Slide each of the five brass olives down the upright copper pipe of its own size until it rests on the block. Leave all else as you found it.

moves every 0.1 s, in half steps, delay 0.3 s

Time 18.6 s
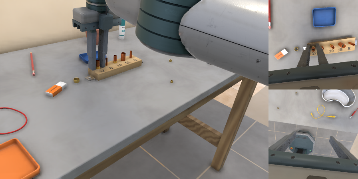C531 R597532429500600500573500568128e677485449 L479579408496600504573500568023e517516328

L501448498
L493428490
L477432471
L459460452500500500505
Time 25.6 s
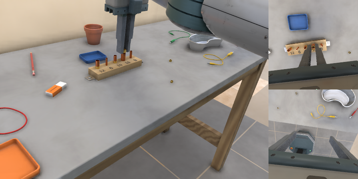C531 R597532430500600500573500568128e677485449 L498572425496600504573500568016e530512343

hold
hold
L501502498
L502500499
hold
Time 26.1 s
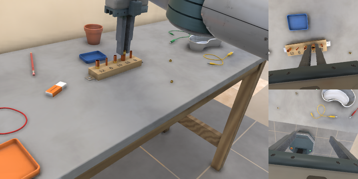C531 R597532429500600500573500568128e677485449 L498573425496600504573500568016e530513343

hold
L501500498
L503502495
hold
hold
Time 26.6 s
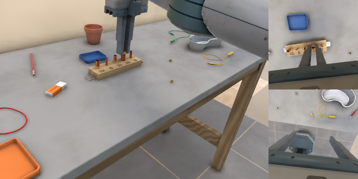C531 R597532430500600500573500568128e677485449 L497573426496600503573500568016e530513343

hold
hold
L503516495
L503532495e502516501
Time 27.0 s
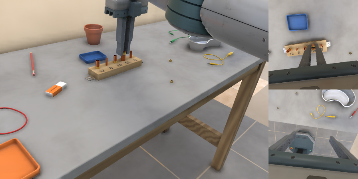C531 R597532430500600500573500568128e677485449 L498573426496600504573500568016e529513343

L503536495
L503526495
hold
hold
hold
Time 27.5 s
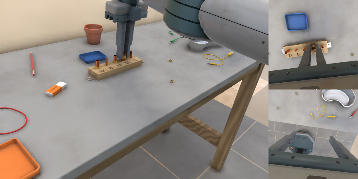C531 R597532430500600500573500568128e677485449 L498577426496600504573500568016e529514342

hold
L503500495500500500510
L503500495500500500507
hold
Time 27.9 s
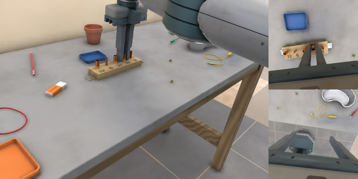C531 R597532429500600500573500568128e677485449 L498579426496600504573500568016e528515342

L501500496
L501494496
L501466496
L506436498
L529426506
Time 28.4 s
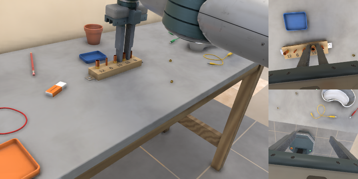C531 R597532430500600500573500568128e677485449 L498579425496600504573500568023e528515342

L559440516500500500503
L588466528
L604484536e529492529
L614494541e535496534
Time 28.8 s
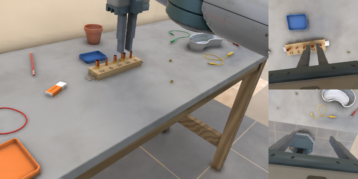C531 R597532429500600500573500568128e677485449 L500570426496600504573500568023e530511343

L617498543e542492536
L619502542e545502539
L614510539e547504540
L599534533e540522536
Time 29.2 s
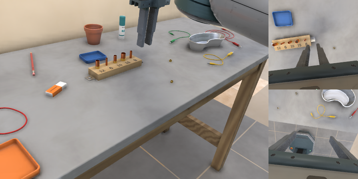C531 R597532430500600500573500568128e677485449 L517567433496600504573500568026e533508346

L578556525
L548560513
L524550505
L506530498
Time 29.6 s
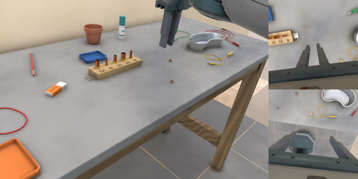C531 R597532430500600500573500568128e677485449 L536571440496600503573501568026e540508351

hold
hold
hold
hold
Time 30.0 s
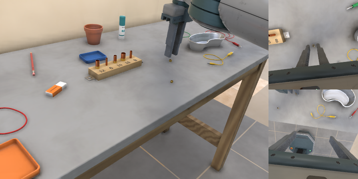C531 R597532430500600500573500568128e677485449 L540579441496600503573500568026e541514353

hold
hold
L499498498
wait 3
L501516496
L501532498
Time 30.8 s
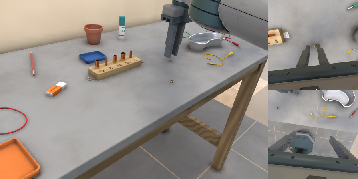C531 R597532430500600500573500568128e677485449 L540579442496600504573500568026e541514353

L501534496
L499520498
L499506498
hold
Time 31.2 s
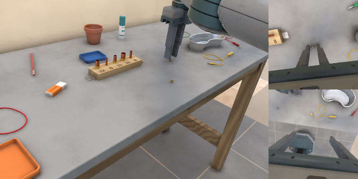C531 R597532430500600500573500568128e677485449 L540581442496600504573500568026e541515354

hold
L501498496500500500474
hold
hold
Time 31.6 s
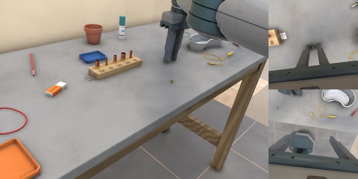C531 R597532430500600500573500568128e677485449 L540584442496600504573500568026e541517354

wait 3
L499472496
L496446495
L479420492
L458414483
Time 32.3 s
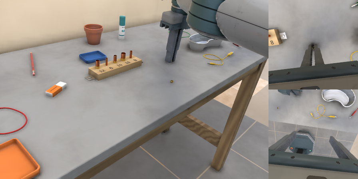C531 R597532430500600500573500568128e677485449 L540584442496600503573500568009e541517354

L428434475e495466489
L406460469
L392484465
L387494462
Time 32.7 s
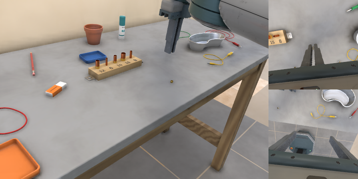C531 R597532430500600500573500568128e677485449 L537574441496600503573500568009e541512353

L389498464501500502500
L398500465
L421506473
L448512480
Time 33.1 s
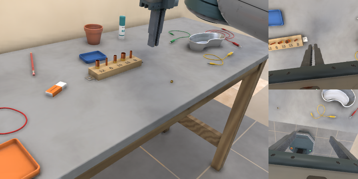C531 R597532430500600500573500568128e677485449 L520569436497600503573500568009e538509350

L473512487
hold
L498500494
hold
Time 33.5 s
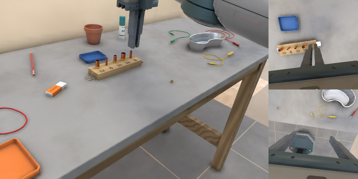C531 R597532430500600500573500568128e677485449 L505570432497600504573500568009e537511349

hold
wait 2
L505498494
hold
hold
